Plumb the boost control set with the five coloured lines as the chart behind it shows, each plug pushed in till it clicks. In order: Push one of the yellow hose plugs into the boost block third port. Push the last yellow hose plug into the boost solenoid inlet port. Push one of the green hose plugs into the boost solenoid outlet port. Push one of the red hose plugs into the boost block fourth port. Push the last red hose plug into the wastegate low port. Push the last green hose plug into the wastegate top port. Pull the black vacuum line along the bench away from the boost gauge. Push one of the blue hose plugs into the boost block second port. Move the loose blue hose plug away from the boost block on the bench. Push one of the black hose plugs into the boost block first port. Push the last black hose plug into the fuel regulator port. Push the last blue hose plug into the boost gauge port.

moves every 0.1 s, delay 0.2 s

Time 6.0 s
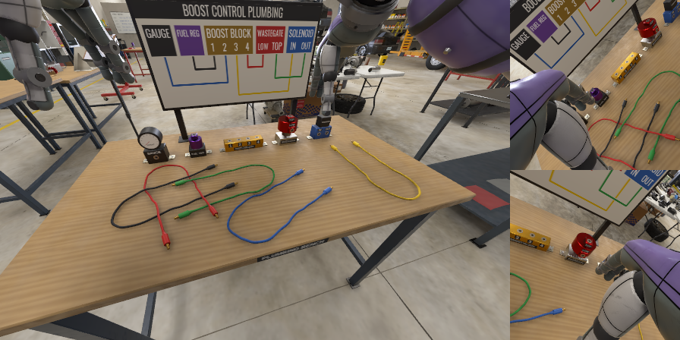C539 R534528342500600500510500599096t515488623i521606624m504606625r487607622e587517282 L449513307500600500490500400096t515512623i521394624m504394625r487393622e387507263

hold
Rm500498500
Ri498500500m500481499r500489501
Ri496500500m500456485r500458494
Ri495500500m502445462r502437467
Rm502459456r503450448
Ri498500500m502483469
Rr501496479
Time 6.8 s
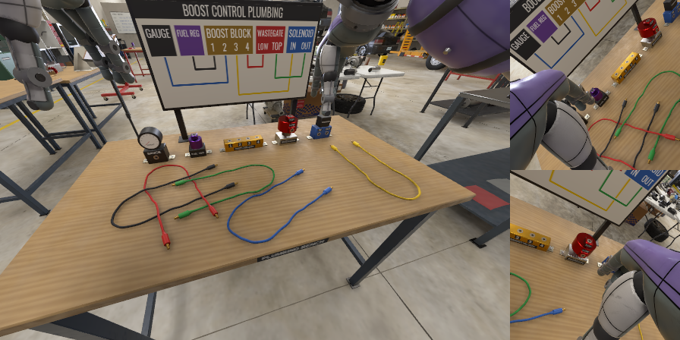C539 R534528342500600500510500599073t515488623i516605624m505548591r489543591e587517282 L449513307500600500490500400096t515512623i521394624m504394625r487393622e387507263

Rm500499494r500499493
Rm500500496r500500495
Rm500500497 B504499505
Rr500501498 B514495517
B527490534
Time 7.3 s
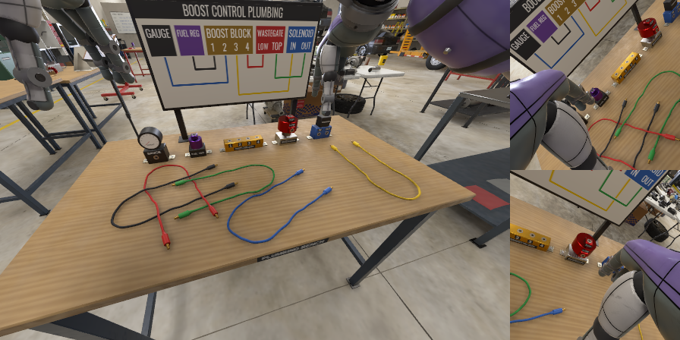C539 R534528342500600500510500599072t515488623i515605624m506544575r490540567e587517282 L449513307500600500490500400096t515512623i521394624m504394625r487393622e388507264

B539487549
B548485560
B554483568
B555483569
B551484564
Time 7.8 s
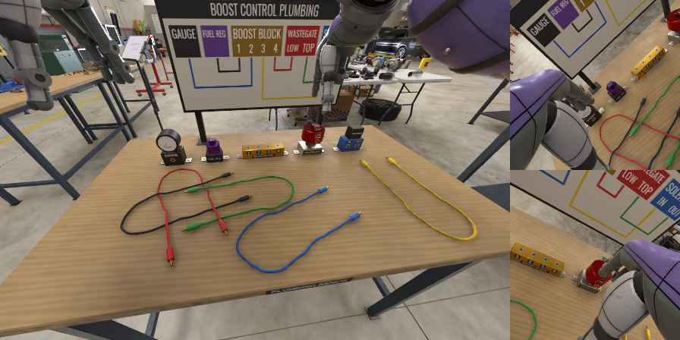C539 R534528342500600500510500599072t515488623i515605624m506544575r490540566e587517282 L449513307500600500490500400096t515512623i521394624m504394625r487393622e387507264

B544486556
B534489543
B521493528
B508498511
hold
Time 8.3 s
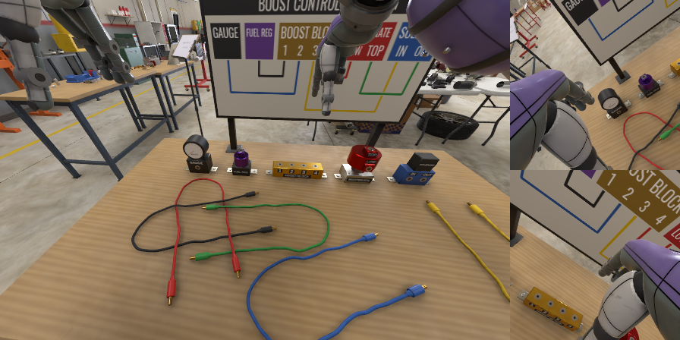C539 R534528341500600500510500599072t515488623i515606624m506544575r490540566e586517281 L449513307500600500490500400096t515512623i521394624m504394625r487393622e387507263

hold
hold
hold
hold
hold
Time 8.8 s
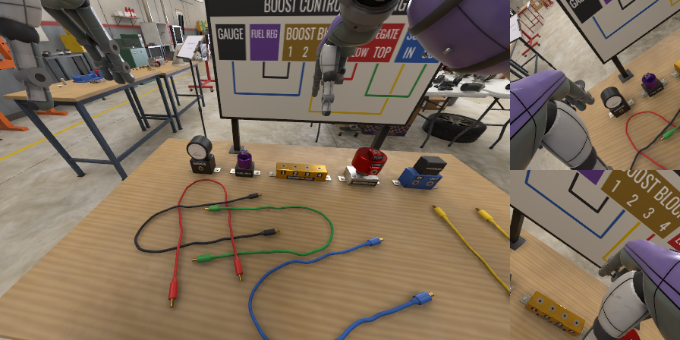C539 R534528342500600500510500599072t515488623i515606624m506544575r490540566e587517282 L449513307500600500490500400096t515512623i521394624m504394625r487393622e387507263

R501500499500501500500
R506504498501504501500t500506501i500495501e507497495
R514509496502508502500t500511501i500489501e516498489
R526517491504515503500t500512501i500488501e525506484
R537525487505521504500t500511499i500487495
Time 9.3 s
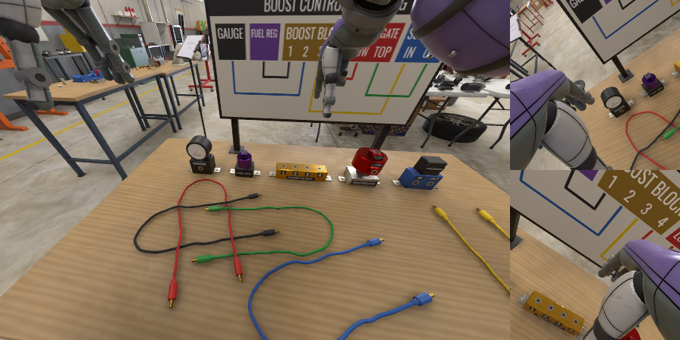C539 R537529341499600502516499599063t515494624i515599625m506544575r490540566e590517280 L449513307500600500490500400096t515512623i521394624m504394625r487393622e388507263

R545530485505523505500t500510494i500487487
R548532484505523505500t500512485i500487483
R549533483505523505500t501511484i501490488
R550534482504522504500t500509488i501490495
R550534483504521504500t501511495i501490499
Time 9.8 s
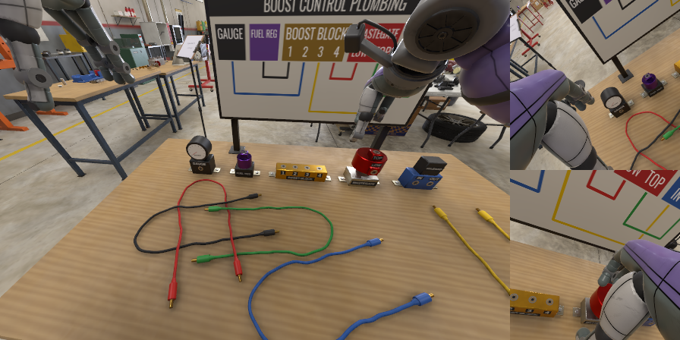C539 R563547332493599515558492581030t516515610i516576608m506544575r490540566e608527265 L449513307500600500490500400096t515512623i521394624m504394625r487393622e387507263

R552535483505521504500t501510498i501495499
R553536482505521504500t501504500i501497500
R552535482504521504500
R551535482504522504500t500499500
R550534482505522504500t500502500
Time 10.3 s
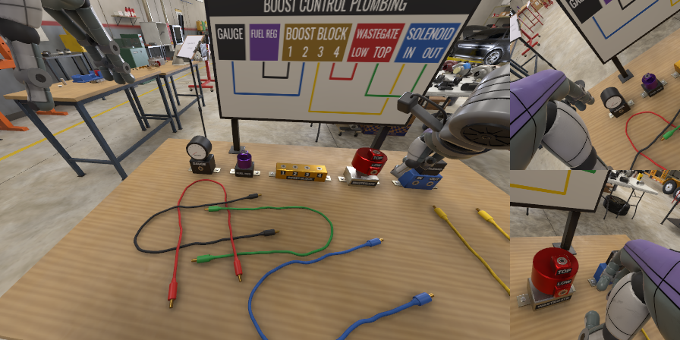C539 R588564324493597525583492555018t517523607i518568608m506544575r490540566e620536243 L449513307500600500490500400096t515512623i521394624m504394625r487393622e387507263

R548533483505522504500t500500499i500499500
R548533484505523504500t500503499i500496499m500500499r500500499
R545531484505523505500t500502500i499500500m500500499r500500501
R540527486505522505500t500502500i500498499r500500499
R530520490504518503500i500502500m500500501r500500501
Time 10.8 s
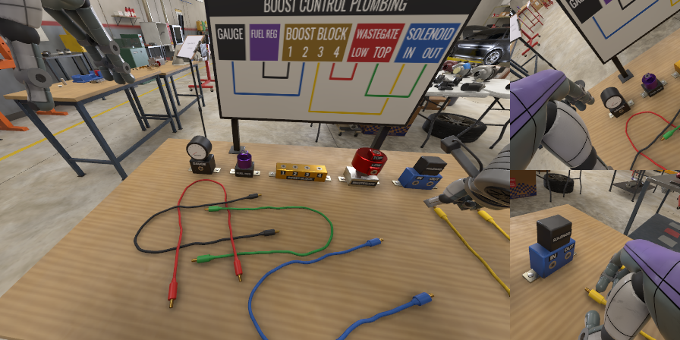C539 R614582315497593536599497516014t517526606i517566607m506544574r490540566e625537227 L449513307500600500490500400096t515512623i521394624m504394625r487393622e387507263

R518513494503512502500i500501500
R508506497501506501500
R503502498500502500500
hold
hold
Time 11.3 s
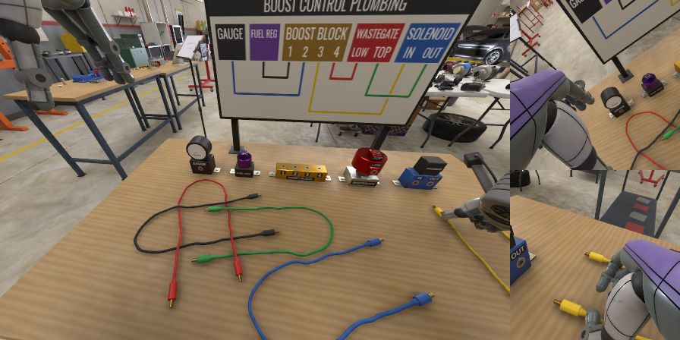C539 R623588312502591541600500496014t517527606i517567607m506544575r490540566e625538224 L449513307500600500490500400096t515512623i521394624m504394625r487393622e387507263

R498503507500501500500
R497507514500503500500
R497512517500503500500
R498515516500502499500
R499513510
R500510504500501500500
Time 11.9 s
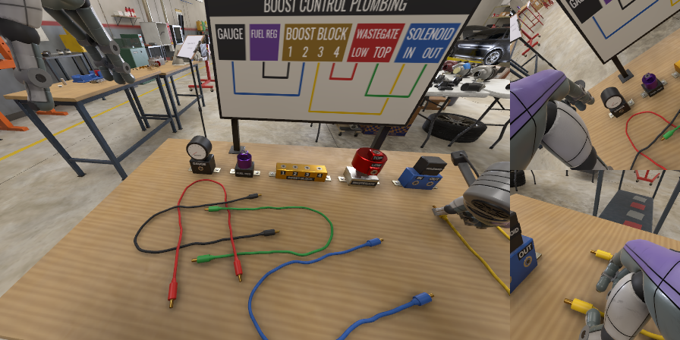C539 R623592318503591540600500493014t517527606i517567607m506544575r490540566e623542231 L449513307500600500490500400096t515512623i521394624m504394625r487393622e387507263

R500506501
R500504500
hold
hold
hold
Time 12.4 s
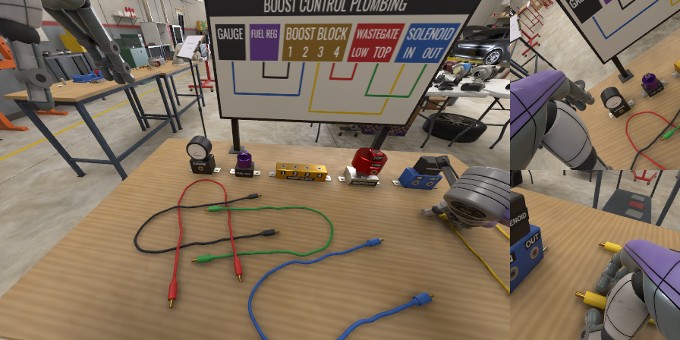C539 R623596319504592540600500491014t517527606i517567607m506544575r490540566e623543233 L449513307500600500490500400096t515512623i521394624m504394625r487393622e387507263

R500501500t500505500i500495500
hold
R500501500
Ri501495500
Ri501495500
Rt500502500i500495500
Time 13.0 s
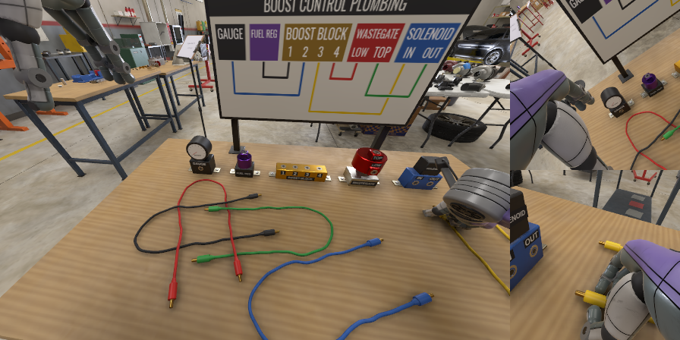C539 R623597319504591540600500491007t517531606i518563608m506544575r490540566e623543233 L449513307500600500490500400096t515512623i521394624m504394625r487393622e387507263

Rt500503500i500495500
Ri499500500
Rt501507496i501492495m500500498r500500498
Rt502516491i503484489m500500497r500500497
Rt503521486i505478484m500500497r500500497
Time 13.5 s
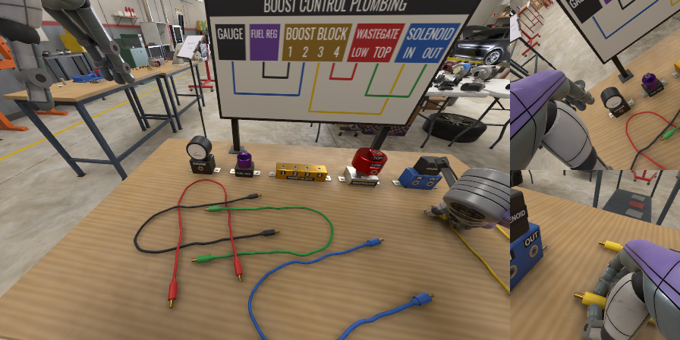C539 R623596319504591540600500491003t517533606i518559608m506544575r490540566e623543233 L449513307500600500490500400096t515512623i521394624m504394625r487393622e387507263

Rt503517490i504483489m500500497r500500497
Rt502514493i502486492m500500497r500500497
Rt502509496i502489495m500500497r500500497
Rt501509496m500500497r500500497
Rm500500497r500501497
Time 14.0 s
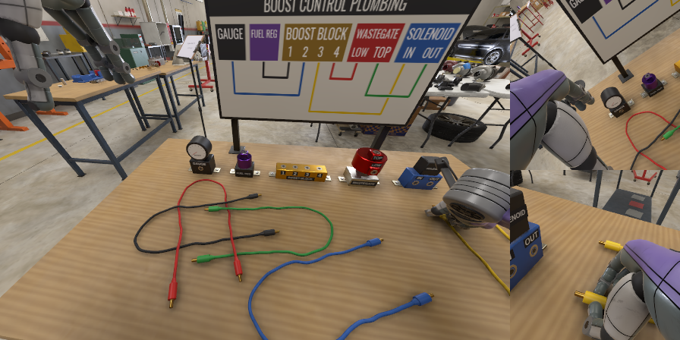C539 R623597319504591540600500491001t518535606i519557607m506544569r490540561e623543233 L449513307500600500490500400096t515512623i521394624m504394625r487393622e387507263

R500496501
R499490501499499499500t501510495m500500497r500501497
R495479503497497497500
R489469506493495495500
R482463510488492492500m500501498r500501499
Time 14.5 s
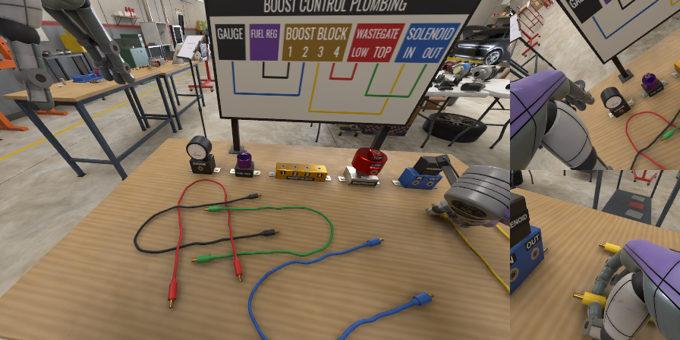C539 R622593320504592539600498493001t518534606i520557608m506544565r490542557e623542234 L449513307500600500490500400096t515512623i521394624m504394625r487393622e387507263

R476460513484489489500t502511494i501488493r500502499e490494534
R470460516482488488500t502514492i501486491e485488543
R466463519481487487500t502516491i502484490e480484547
R463468520481487488500t502518489i504483488e477469545
R462471520482487488500t502516491i503484490m500501499e473452542
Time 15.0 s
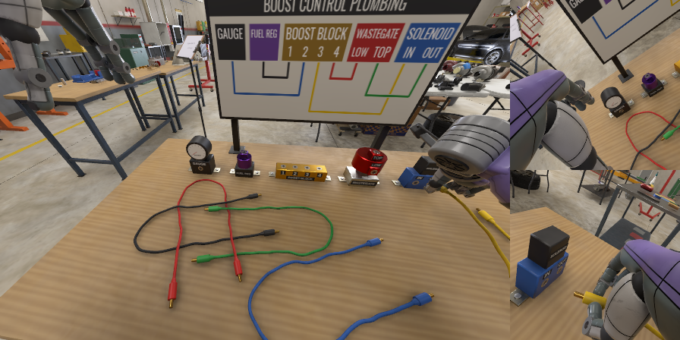C539 R610573325516597516597482513001t518534606i519557608m506545563r490543555e616537253 L449513307500600500490500400096t515512623i521394624m504394625r487393622e387507263

R462474519482487487500t502512494i502488493r500500499e467449538 Le500499499
R460477520482487487500t501511494i502489493e460455537
R459483520482487487500e456467535
R457487521482487487500r500500501e452475533
R456492521481487487500e450483530
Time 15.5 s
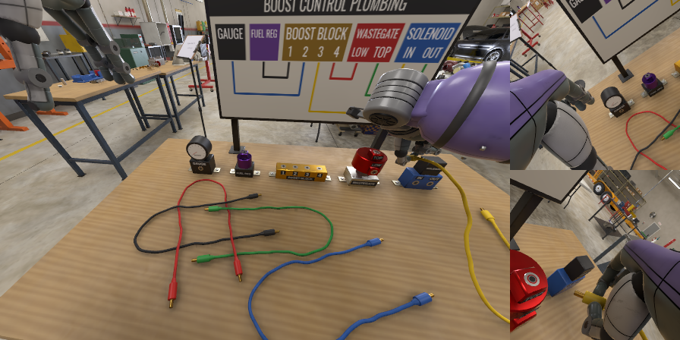C539 R590559335538592490584470544002t518534606i518557608m506546562r490544554e597515274 L449513307500600500490500400096t515512623i521394624m504394625r487393622e387507263

R457496521481487488500m500499501
R457501521481487488500
R459506519482487488500
R460511518482486487500
R463515517482486487500t501513493i503487492
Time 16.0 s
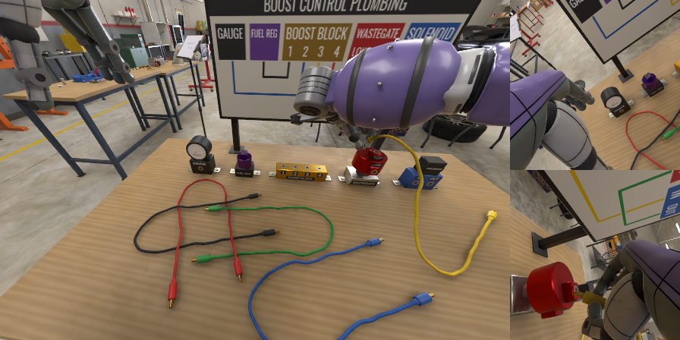C539 R568556346563572472563473573001t518534606i519557608m506545563r490544555e569511288 L449513307500600500490500400096t515512623i521394624m504394625r487393622e387507263

R465521516482486488500t501516491i503484490
R468524515483487488500t502518490i504483488
R472527512484488488500t502520488i504481486e465530506
R477529510485489490500t503522486i505479484e474535504
R486526507489492493500e485532502
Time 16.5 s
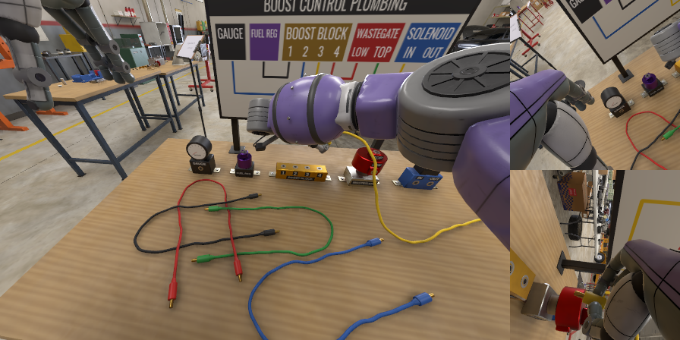C539 R550565354584544470538490592001t518535606i519557608m506545563r490544555e545522294 L449513307500600500490500400096t515512623i521394624m504394625r487393622e387507263

R493522505494495496500t502520488i504481486e491526501
R498516502498497498500e499517500
R500509501t502515492i504484490m500501499r500500499e501508500
R501504500t501511494i502488493m500501498e502504500
Rt501509495i502490494m500501499
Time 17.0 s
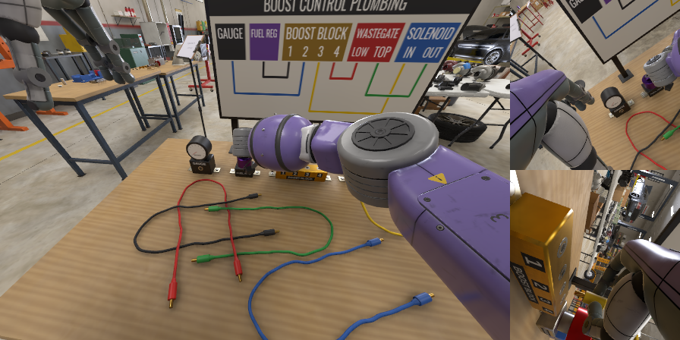C539 R545576357591532474528500596001t518535606i519557608m506545563r490544555e541534294 L449513307500600500490500400096t515512623i521394624m504394625r487393622e387507263

hold
hold
hold
R500500500
hold
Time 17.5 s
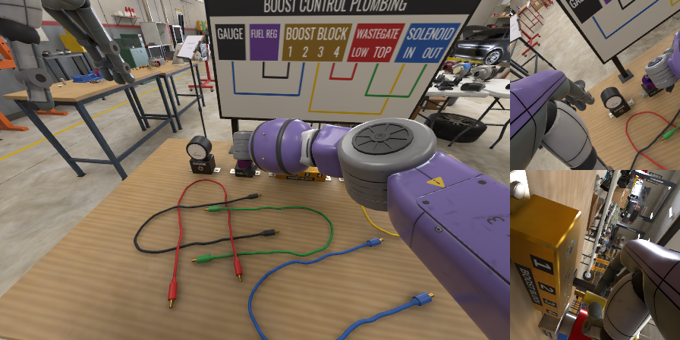C539 R545577357591532474528500596002t518535606i518557608m506546561r490544555e541535294 L449513307500600500490500400096t515512623i521394624m504394625r487393622e387507263

Rm500499501r500500501
hold
hold
hold
hold
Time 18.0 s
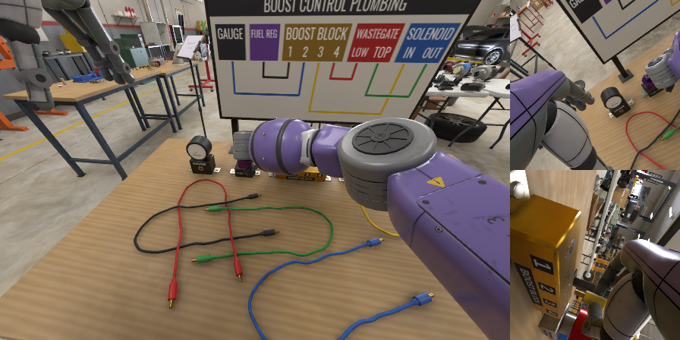C539 R545577357591532474528500596002t518535606i518557608m506545562r490544555e541535294 L449513307500600500490500400096t515512623i521394624m504394625r487393622e387507263

hold
hold
R500503500499500499500
R500506499499500498500
R500507499499500498500e499511500
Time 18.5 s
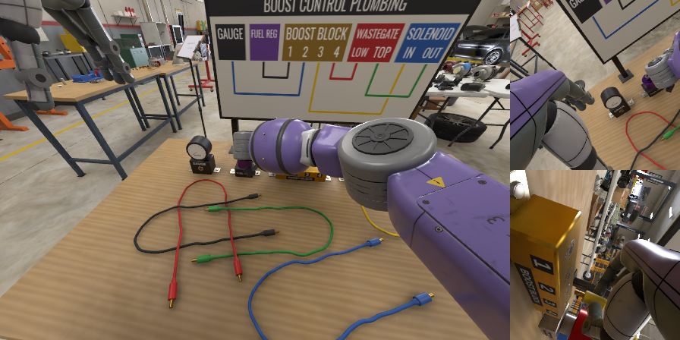C539 R545577357591532474528500596001t518535606i518557608m506545562r490544555e541535294 L449513307500600500490500400096t515512623i521394624m504394625r487393622e387507263

R500505500e500511500
R500503500e500507500
R499502500e499505500
R499502499e501506500
R499502499t500511495i502488493e501505500
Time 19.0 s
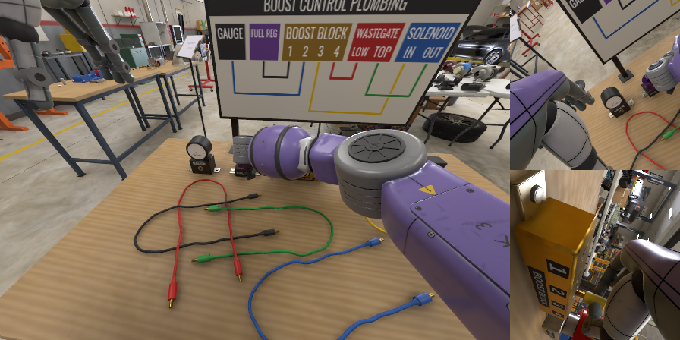C539 R545579357592530473528501596001t518535606i518557608m506545562r490544555e541539294 L449513307500600500490500400096t515512623i521394624m504394625r487393622e387507263

Rt500513494i503486491
R500502500t501515492i502483488
Rt502517490i499481485
Rt503519489i503480485
Rt503515492i504483489
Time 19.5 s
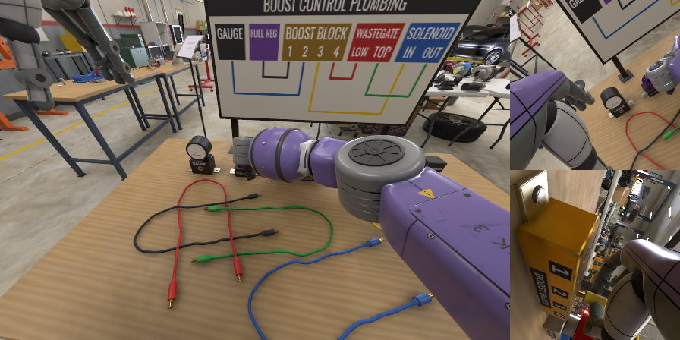C539 R545580357592530473528500596001t516535606i519557608m506545562r490544555e541540294 L449513307500600500490500400096t515512623i521394624m504394625r487393622e387507263

Rt502511495i503487492m500501499r500500499
Rt502508496i502489493
hold
R500501500500500498500t502509496m500499501r500500501
R499501500
